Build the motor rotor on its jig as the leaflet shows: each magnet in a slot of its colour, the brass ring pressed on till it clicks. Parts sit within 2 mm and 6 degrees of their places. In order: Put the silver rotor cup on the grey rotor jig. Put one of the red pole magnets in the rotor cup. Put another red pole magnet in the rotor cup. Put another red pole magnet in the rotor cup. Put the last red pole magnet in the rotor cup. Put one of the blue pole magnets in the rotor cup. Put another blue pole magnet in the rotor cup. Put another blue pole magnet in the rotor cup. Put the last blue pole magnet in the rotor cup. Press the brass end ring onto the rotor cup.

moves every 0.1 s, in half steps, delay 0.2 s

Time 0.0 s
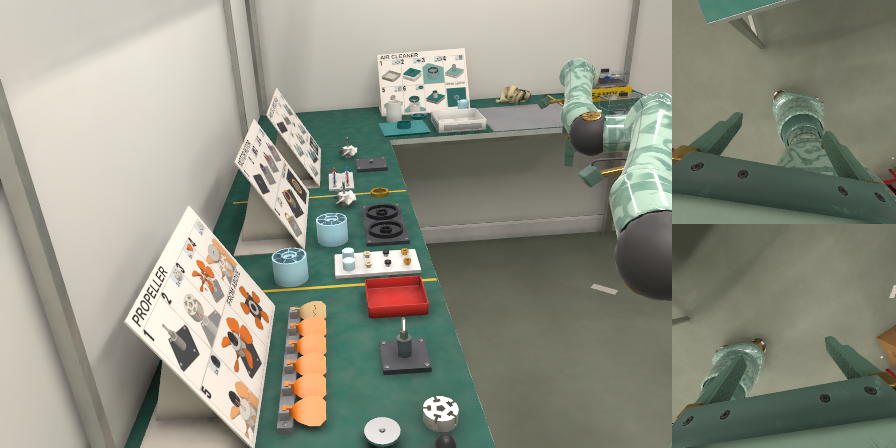C525 R649640625500600501543499591110e632602557 L609620449501600500543500590110e580581385

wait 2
B502499503
B504498505
R500500500 L500500500 B505498508
B507497510
B509496513
B511495516
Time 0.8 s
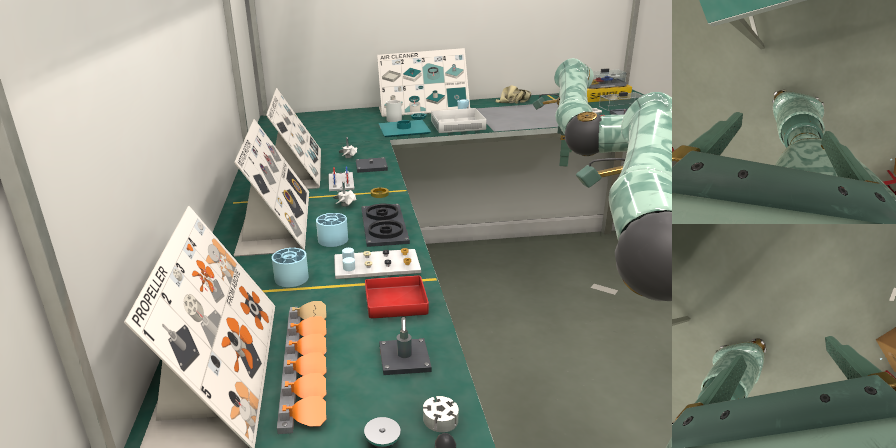C525 R644640626500600501541499591110e629602558 L608620449501600500541500591110e580581384

B513495519
B514494521
B516493523
B517493525
B519492527
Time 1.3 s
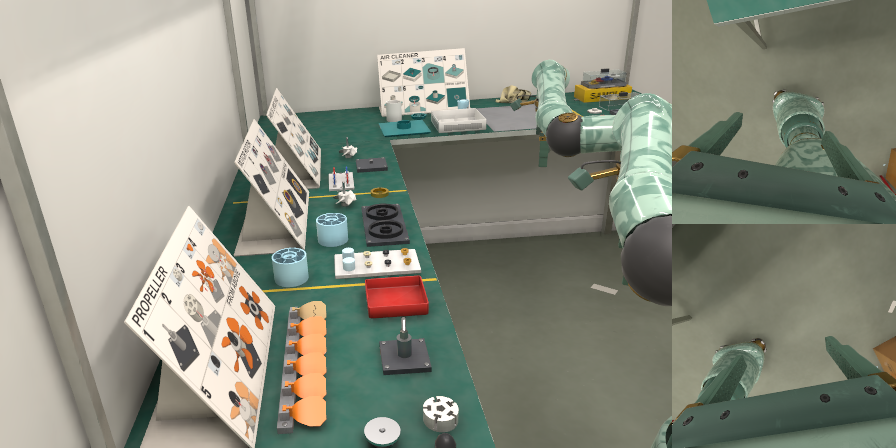C525 R628640627500600501534499594110e617602558 L604620448501600500535500594110e581581381

B520491530
B522491532
B523491533
B524490534
B525490536
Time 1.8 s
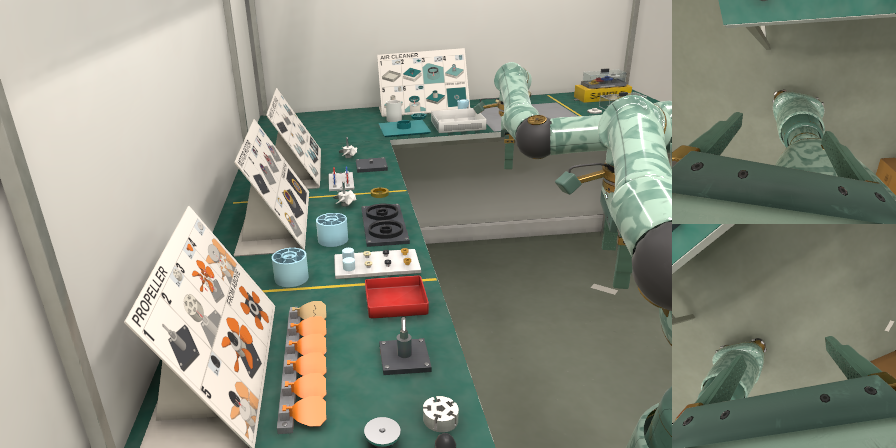C525 R602640628500600501524499597110e599602558 L598620447501600500525500597110e582581378

B526490537
B527489539
B528488541
B528489540
B529489541
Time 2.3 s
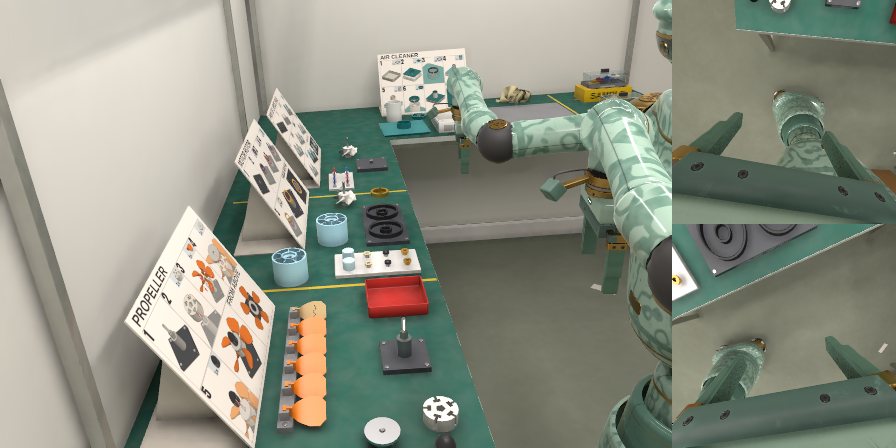C525 R570640624500600501510499599110e577602554 L590620444501600500511500599110e584581374

B529488542
B529488542
B529488542
B529488542
B529488542
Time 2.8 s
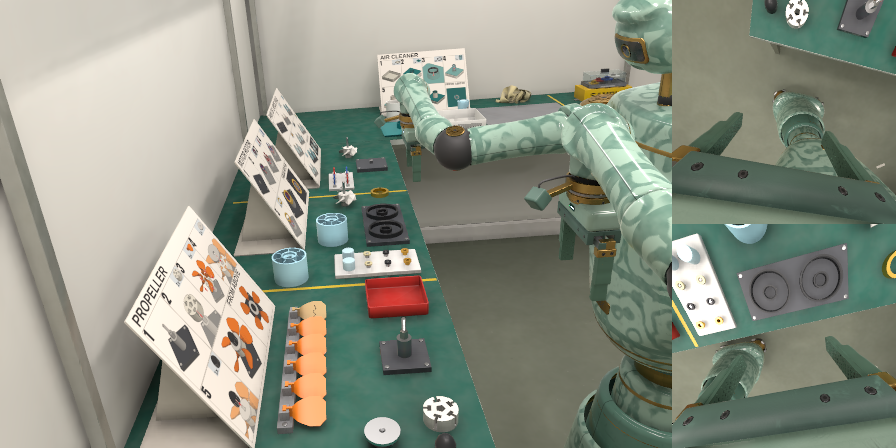C525 R535640615500600501495499600110e552602547 L583620440501600500496500600110e587581369

B529489541
B528489541
B528489540
B528489540
B527489539
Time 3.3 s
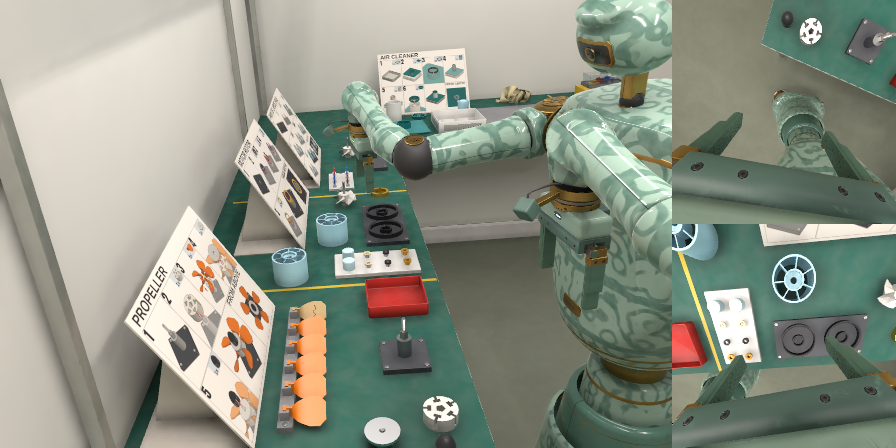C525 R503640600499600501480499598110e530602536 L576620435501600500481500598110e591581366

B526489538
B524490535
B524490534
B523491533
B521492531
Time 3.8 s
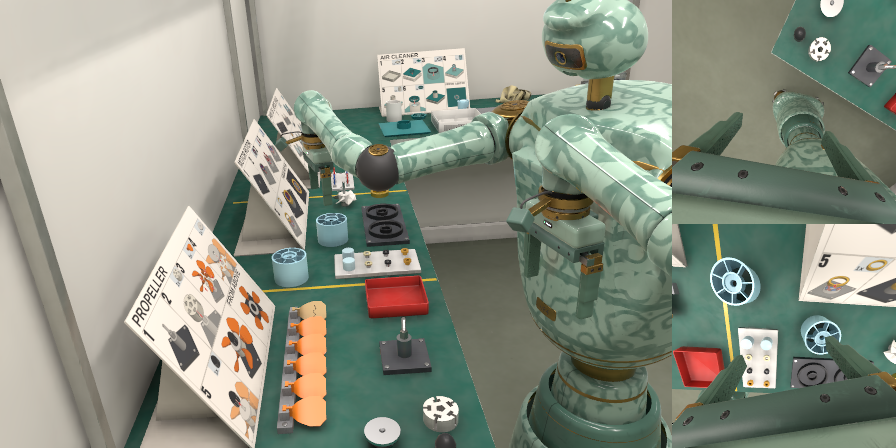C525 R476640584499600501467499595110e511602524 L570620430501600501468500595110e594581363

B520492529
B519492527
B517493525
B515493522
B513494520
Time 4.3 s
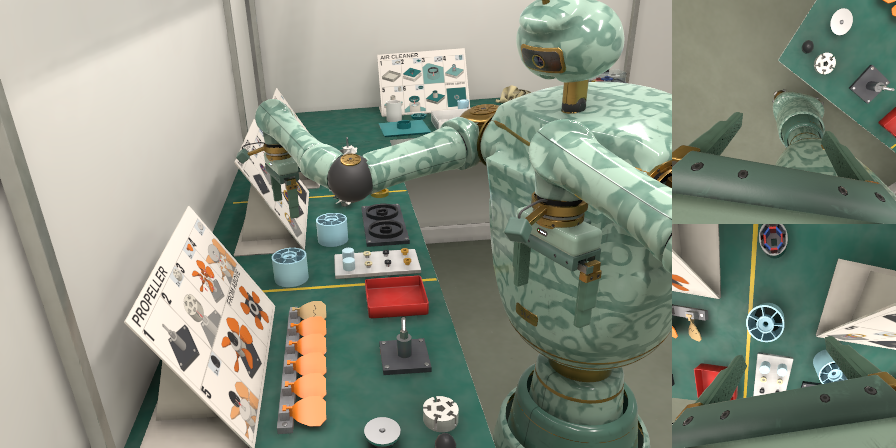C525 R457640568499600501458499591110e498602512 L567620425501600501458500591110e597581361

B512495518
B511496515
B509496512
B507497510
B505498507
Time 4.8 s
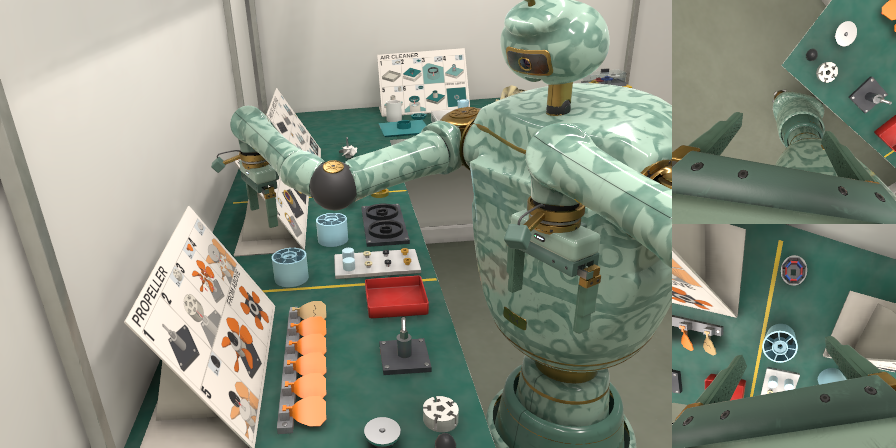C525 R446640558499600501452499588110e491602505 L565620422501600501453500588110e599581360

B503499505
hold
hold
hold
R484510501500508500474
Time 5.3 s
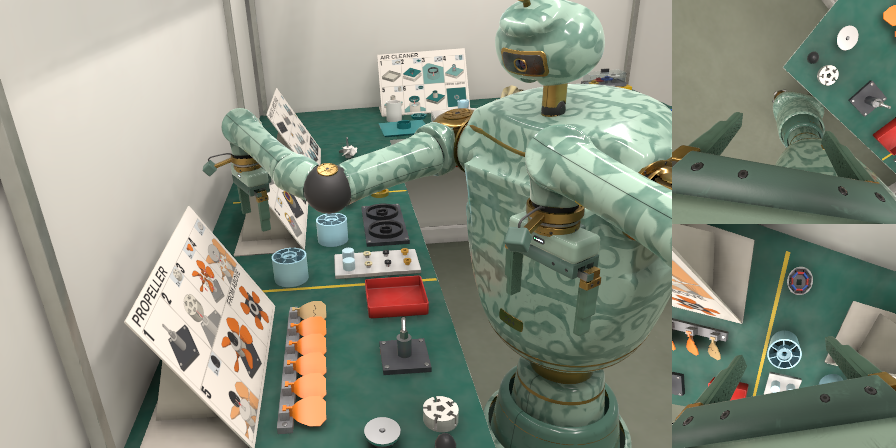C525 R444640556499600501451499587110e490602503 L564620421501600501452500588110e600581360

R465524503500518500500
R447540505500526500500
R437550506498534501500
R432558504499538503500
R433564501501538502500
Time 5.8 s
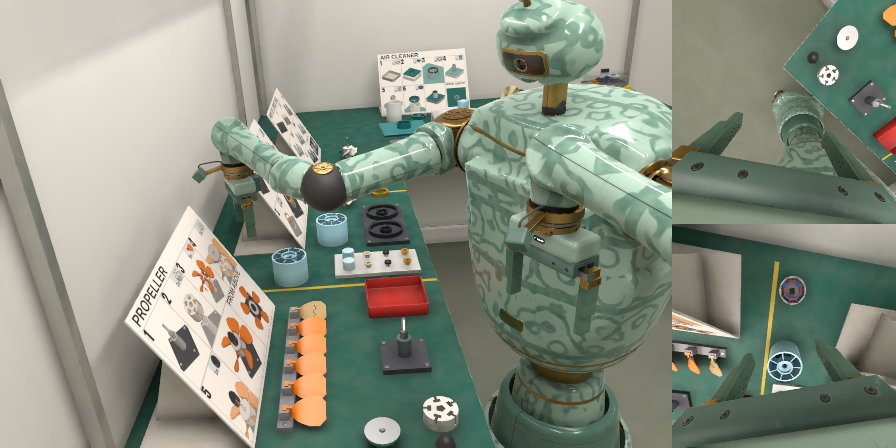C525 R434647556500600501467499594084e487603509 L564620421501600501452500588110e600581360

R437572502501536502500
R442578504499532503500
R457574504499522503500
R473560503499514503500
R487542500
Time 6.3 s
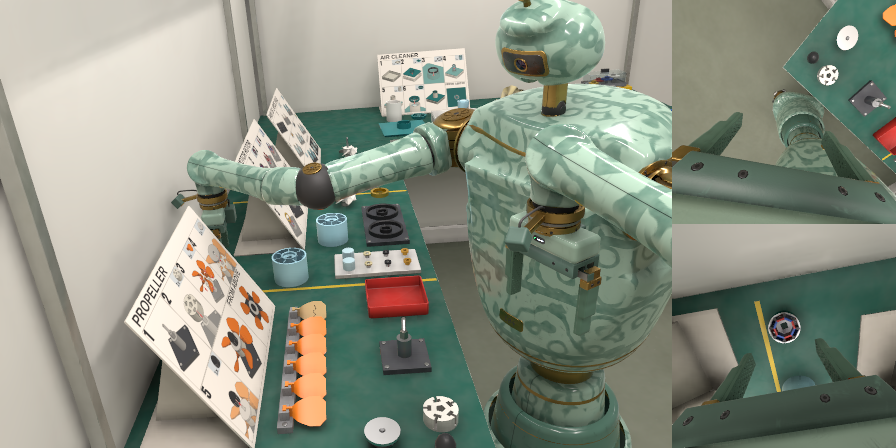C525 R419666557500600501495499600084e483609524 L564620421501600501452500588110e600581360

R496528501501502502500
R498516501
R498508501
hold
R500500500
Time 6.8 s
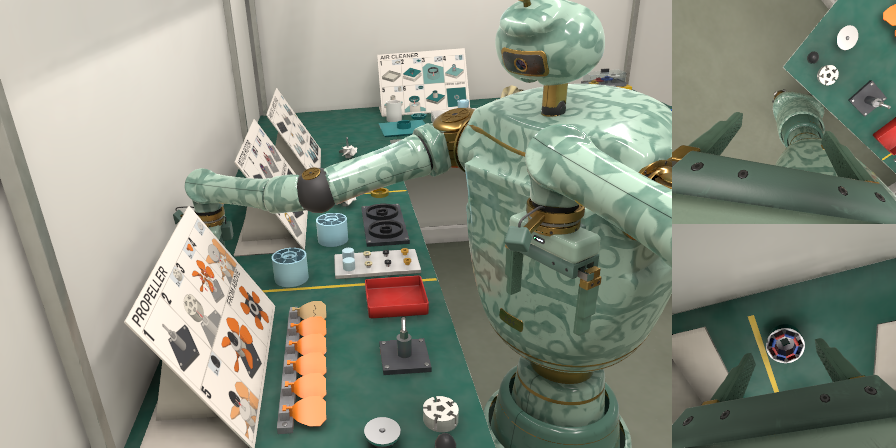C525 R417673557500600501498499600084e483612528 L564620421501600501452500588110e600581360

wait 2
R503518503
R503534503
R503536503
R503526501
R501516497
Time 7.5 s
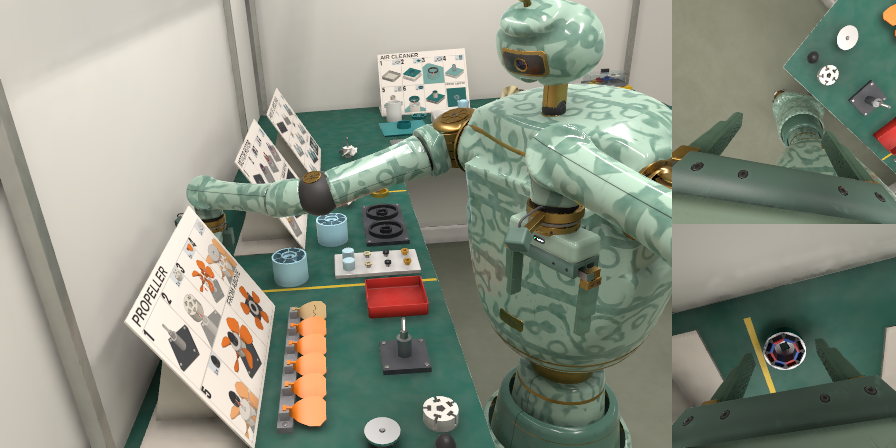C525 R417679558500600501498499600084e483615530 L564620421501600501452500588110e600581360

R499510498
hold
hold
hold
hold
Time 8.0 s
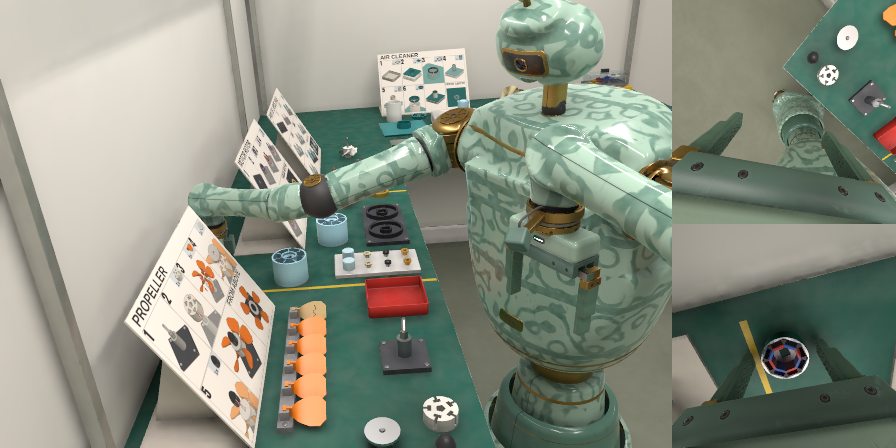C525 R417681557499600501498499600084e483617531 L564620421501600501452500588110e600581360

hold
R500500500500502500460
R502500499500502500460
R503500501500500500460
R503498501500500500490
R501496502500500500490
R503476501500500500490
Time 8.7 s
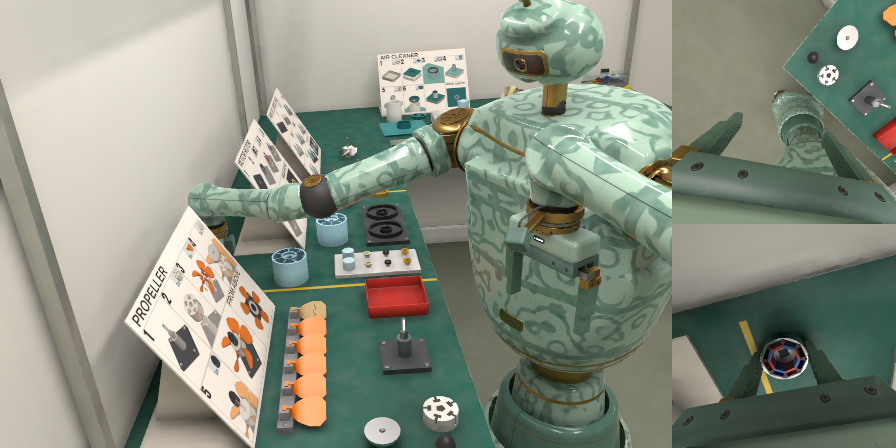C525 R417681557499600501499499600057e483617530 L564620421501600501452500588110e600581360

R507452502
R518428503
R531416504
R552416506500502500500
R574426507
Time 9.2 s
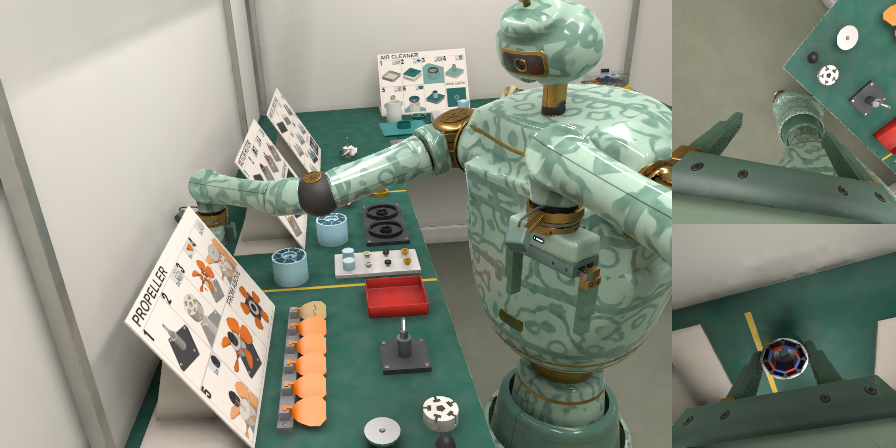C525 R420669558499600501499499600057e484612523 L564620421501600501452500588110e600581360

R590442510501504497500
R599458513501506497500
R606472513499508498500
R609480512499508498500
R609486512501510497500
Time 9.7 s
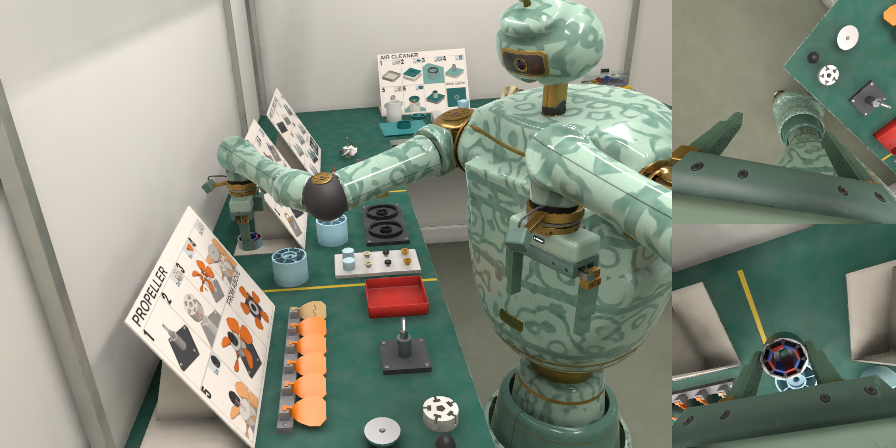C525 R442655561498600501503499600057e489608506 L564620421501600501452500588110e600581360

R606490513501512497500
R603494518499516498500
R603498525499520496500
R600502534499526498500
R594502542499528498500
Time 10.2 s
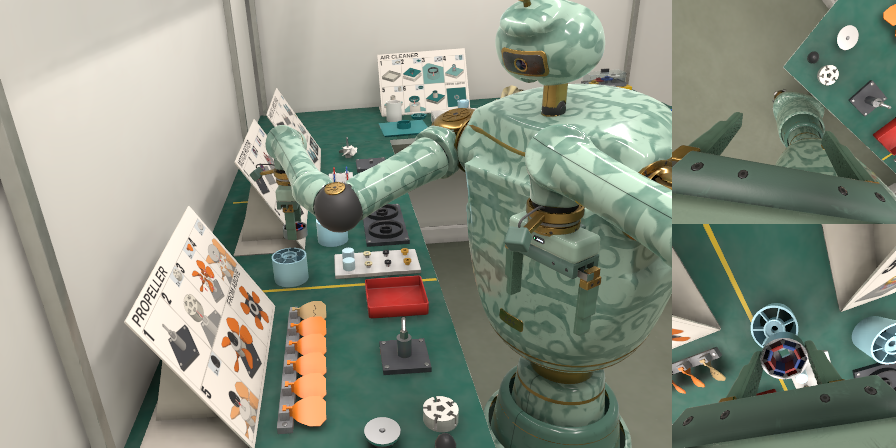C525 R469653565499600501515499599057e494610498 L564620421501600501452500588110e600581360

R584504550499530498500
R575506553501530497500
R556504547502524499500
R537502534500518500500
R519500519
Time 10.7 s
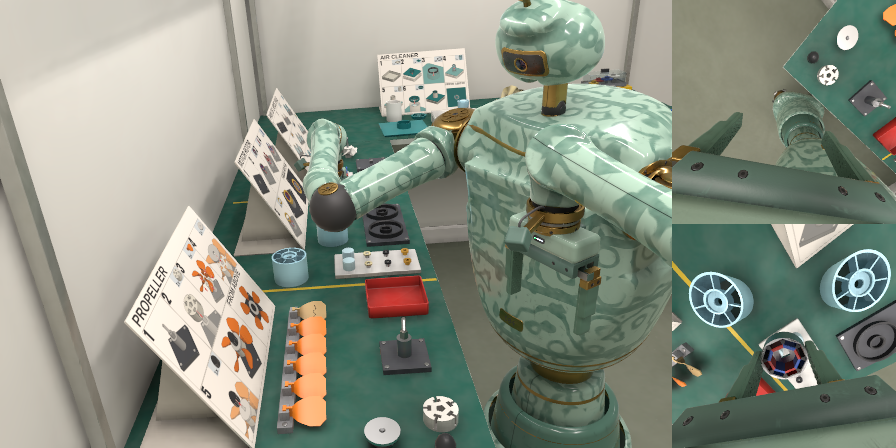C525 R489654576499600501539499592057e490613506 L564620421501600501452500588110e600581360

hold
hold
hold
B499499500
B497495498
R503500501 B494489496
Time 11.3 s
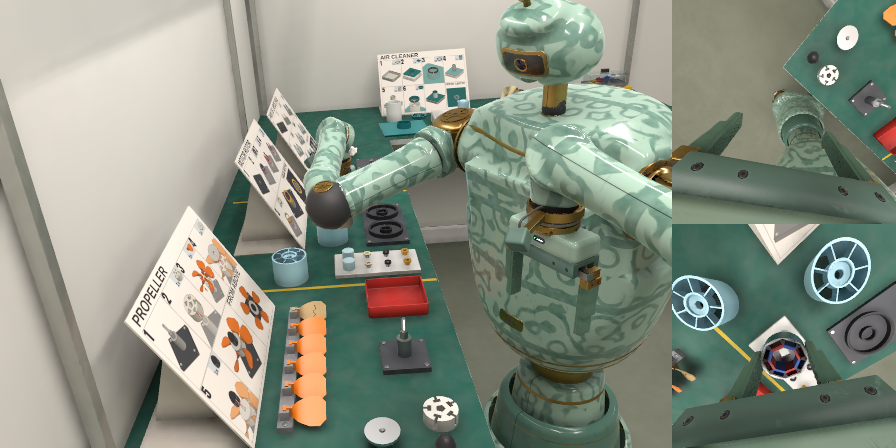C525 R491655579499600501543499590057e489613508 L564620421501600501452500588110e600581360

B490484493
B487478491
B484473488
B481469487
B478465485
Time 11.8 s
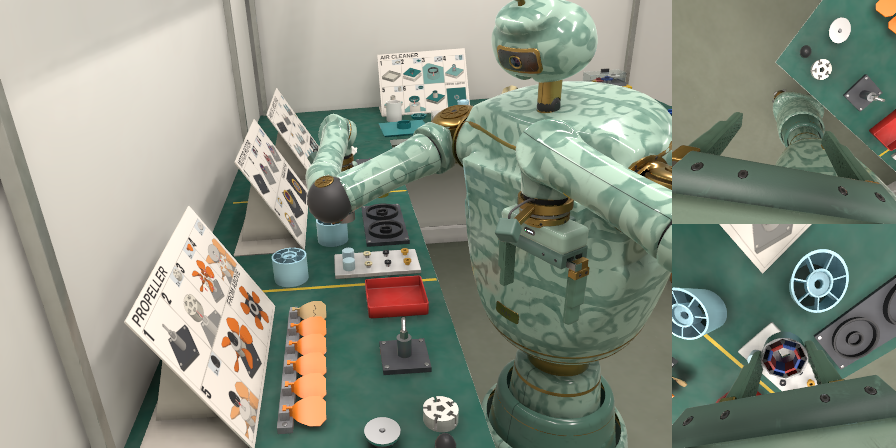C525 R494655590499600501545499589057e490613522 L563620431501600501454500589110e597581371

B475461483
B474458482
B473456481
B472455481
B470453480
